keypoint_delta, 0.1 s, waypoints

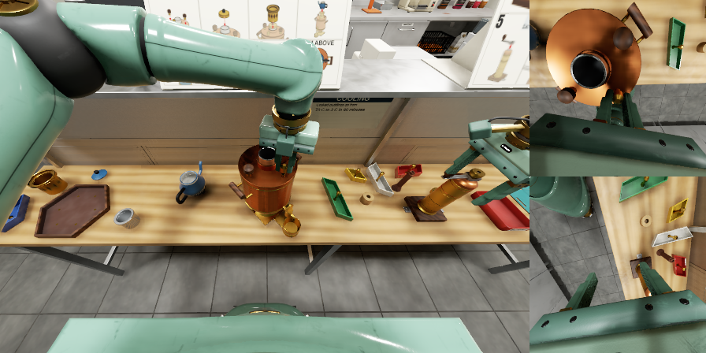R 452 320 231, 1 100 -1, 0 1 100, 75. L 48 324 287, 0 100 -1, 97 0 -25, 18. Base. Head 0 52. Camera 603, 0 78 62, 100 0 0

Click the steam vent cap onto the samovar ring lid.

R500500500498499499498499499 L499514499483500506517500497 B500500500 E501500
